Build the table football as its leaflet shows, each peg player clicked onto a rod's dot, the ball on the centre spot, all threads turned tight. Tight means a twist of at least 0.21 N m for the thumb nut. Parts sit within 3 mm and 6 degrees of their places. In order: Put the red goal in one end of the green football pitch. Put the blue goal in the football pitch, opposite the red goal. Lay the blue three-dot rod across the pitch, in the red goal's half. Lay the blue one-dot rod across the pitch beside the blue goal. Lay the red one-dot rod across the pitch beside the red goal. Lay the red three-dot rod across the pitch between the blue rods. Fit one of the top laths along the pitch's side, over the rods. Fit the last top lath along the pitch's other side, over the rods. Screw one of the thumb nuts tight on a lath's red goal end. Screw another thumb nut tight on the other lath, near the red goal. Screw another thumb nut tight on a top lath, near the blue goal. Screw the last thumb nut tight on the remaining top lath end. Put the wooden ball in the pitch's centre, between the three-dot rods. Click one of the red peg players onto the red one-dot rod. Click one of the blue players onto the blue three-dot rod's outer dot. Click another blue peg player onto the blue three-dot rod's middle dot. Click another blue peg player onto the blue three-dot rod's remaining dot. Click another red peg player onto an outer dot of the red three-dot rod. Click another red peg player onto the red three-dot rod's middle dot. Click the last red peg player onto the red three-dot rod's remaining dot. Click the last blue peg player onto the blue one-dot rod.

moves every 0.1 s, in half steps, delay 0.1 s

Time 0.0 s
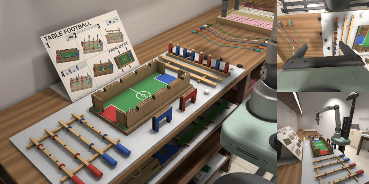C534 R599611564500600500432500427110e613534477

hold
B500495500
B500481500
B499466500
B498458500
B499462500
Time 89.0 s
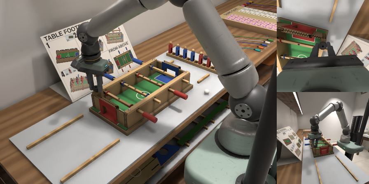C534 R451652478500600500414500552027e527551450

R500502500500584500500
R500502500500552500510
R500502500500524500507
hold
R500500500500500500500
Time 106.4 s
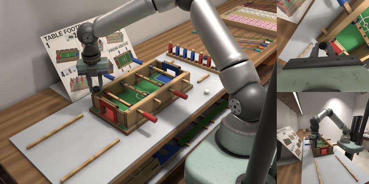C534 R451652478500600500600500498027e537564479

R500502500500610500500
R502502500500610500500
R502502500500610498500
R502502500500610498500
R502502500500610498500e488486473
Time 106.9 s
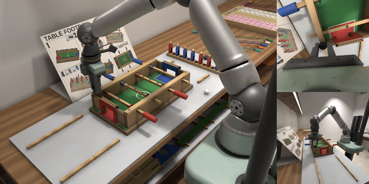C534 R451652478499600500548500412027e534558469

R502502500500610498500
R502502500500610500500
R502502500500608500500
R502502500500608500500
R502502500498610498500
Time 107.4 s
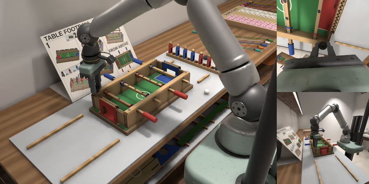C534 R451652478499600500449500414027e531554461

R502502500498610498500e491496477
R502502500500610500500
R502502500500610500500
R502502500500610500500
R500502500500608500500
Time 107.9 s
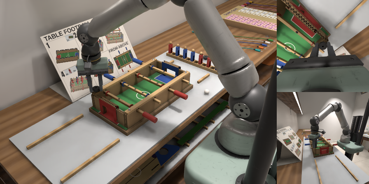C534 R451652478500600500400500491027e528552453

R500502500500608500500
R500502500500610500500e489498479
R500502500500604498500
R500502500500574498500
R500502500500538500510
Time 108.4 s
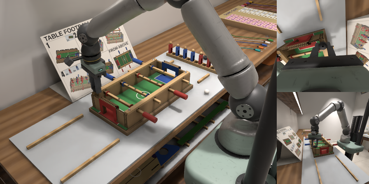C534 R451652478500600500449500586027e525551447

R500502500500514500507
R500500500500504500500
hold
R500500500500492500500
R500500500500454500500
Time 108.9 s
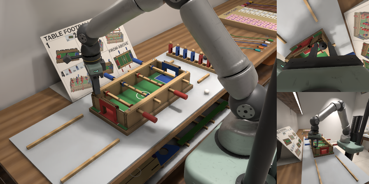C534 R452652478500600500466500594034e524551445

R500500500500412500500
R500500500500394500500
R500500500500390500500
R500500500500390500500e514504530
R500500500500390500500
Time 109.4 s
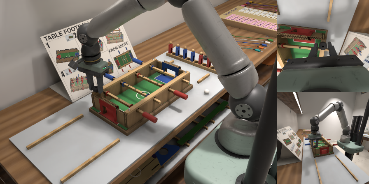C534 R452652478500600500410500544034e527552450

R500500500500390500500
R500500500500390500500
R500500500500390500500
R500500500500390500500e513510532
R500500500500392500500
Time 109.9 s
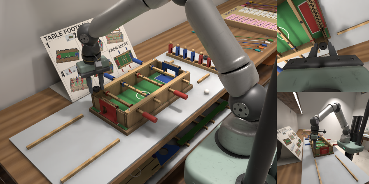C534 R451652478500600500417500444034e530553457

R500500502500392500500
R500500500500390500500
R500500500500390500500
R500500500502390500500e511516535
R500502500502390500500
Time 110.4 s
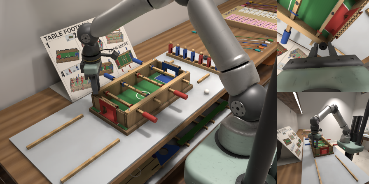C534 R452652478500600500506500400034e533556466

R500502500500392500500
R500500500500392500500
R500500500500390500500
R500500500500390500500
R500500500500392500500e509528537
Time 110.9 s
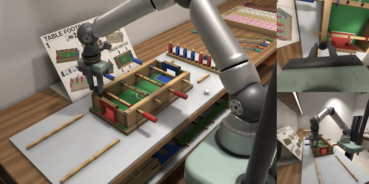C534 R452652478500600500589500455034e536561475

R500500500500390500500
R500502500500390500500
R500500498500396500500
R500500500500428500500
R500500500500462500488
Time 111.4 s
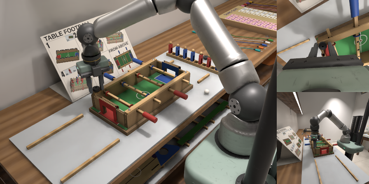C534 R452652478500600500584500554034e538568484

R500500500500484500500
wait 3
R500500500500500500494
hold
hold
R500500500500546500500e499492492
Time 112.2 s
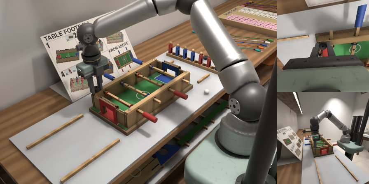C534 R452652478500600500574500568026e538569485

R500500500500594500500
R500500500500610500500
R500500500500610500500
R500500500500608500500
R500500500500608500500e492478471
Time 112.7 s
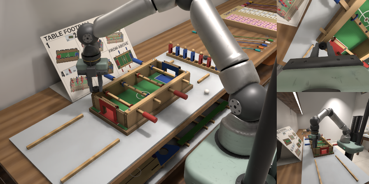C534 R451652478500600500599500487026e537564479

R500500500500610500500
R502500500500610500500
R502500500500610498500
R502500500500610498500
R502500500500610500500e490486471
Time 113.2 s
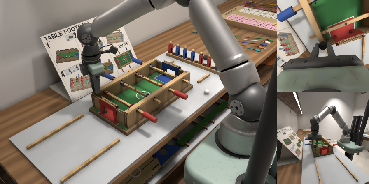C534 R451652478500600500539500408026e534558469

R502500500500610500500
R502500500500610500500
R502500500500608498500
R502500500498608500500
R502500500500610500500
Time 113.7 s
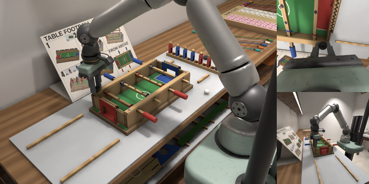C534 R451652478500600500440500420026e531554461

R502500500500610500500e491494477
R502500500500610500500
R502500500498610500500
R502500498498610500500
R500500498500610500500
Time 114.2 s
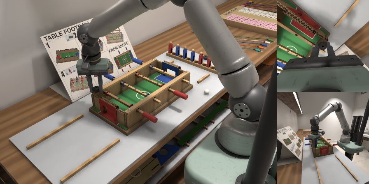C534 R451652478500600500401500512026e528552454

R500500500500608500500
R500500500500608500500
R500500500500604500500
R500500500500574500500
R500500500500540500510
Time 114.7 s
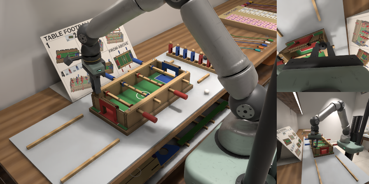C534 R451652478500600500455500589026e525551446

R500500500500516500509
hold
hold
R500500500500492500500
R500502500500450500500e507502519
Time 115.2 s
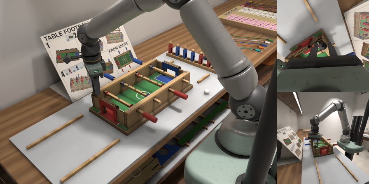C534 R451652478500600500466500594035e524551445

R500502500500406500500
R500500500500386500500
R500500498500382500500
R500500500500382500500
R500500502500388500500
